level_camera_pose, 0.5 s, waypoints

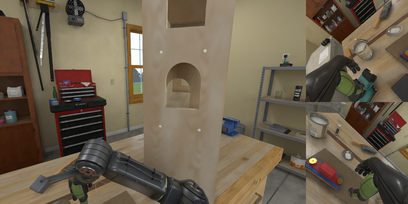R -218 389 368, -1 100 0, -68 -1 73, 51, tips 15 14 124, 21 80 126, 4 80 126, -13 80 121, -28 82 109. L -512 380 124, 1 100 -1, 59 -1 -80, 38, tips 15 -20 124, 23 -73 126, 6 -73 125, -10 -40 66, -21 -39 60. Base. Head -36 12. Camera 585, 0 21 98, 100 0 0
R445597342499600500432499573051t500500500i500500500m500500500r500500500l500500500 L372595281501600499559499420038t500500500i500500500m500500500r500500500l500500500 B500500500 E500500

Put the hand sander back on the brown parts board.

R449594344499600500432500573051t500499500 L372595281501600499559498420038
